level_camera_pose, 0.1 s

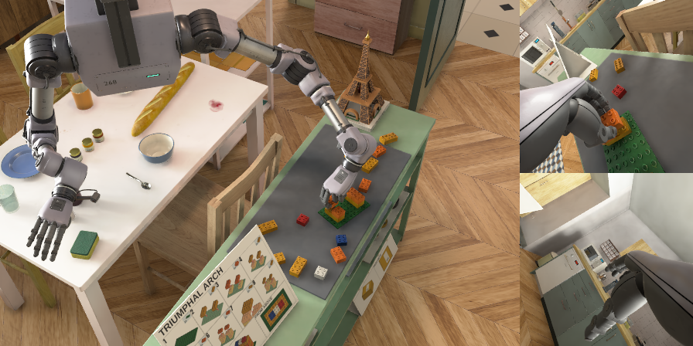R -583 1253 925, -31 71 -63, 18 -61 -77, 96, tips 15 -12 123, 26 105 124, 5 106 125, -16 106 122, -40 102 103. L 203 1485 1286, 0 100 0, 76 0 65, 25, tips 14 -27 124, 22 -67 125, 5 -67 125, -12 -42 56, -28 -40 51. Base. Camera 2356, -2 72 69, 100 3 0
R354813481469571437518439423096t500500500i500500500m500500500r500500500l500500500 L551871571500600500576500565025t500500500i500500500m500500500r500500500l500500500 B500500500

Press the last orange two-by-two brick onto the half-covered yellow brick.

L551872572501600499577499564010t506458480i498521492m500523489l500500501
